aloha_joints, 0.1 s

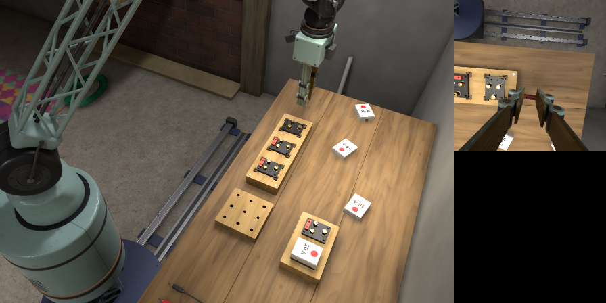R joints 35 36 95 0 47 -122, 696 -467 101, 2 -2 -100, 100 -5 3, 27. Torso joints 50. Base. Camera -238 -691 886, 58 32 -75, 48 -88 0
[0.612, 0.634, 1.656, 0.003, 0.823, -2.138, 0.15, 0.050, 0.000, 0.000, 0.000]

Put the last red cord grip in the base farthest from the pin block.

[0.632, 0.593, 1.750, -0.002, 0.802, -2.180, 0.10, 0.050, 0.000, 0.000, 0.000]
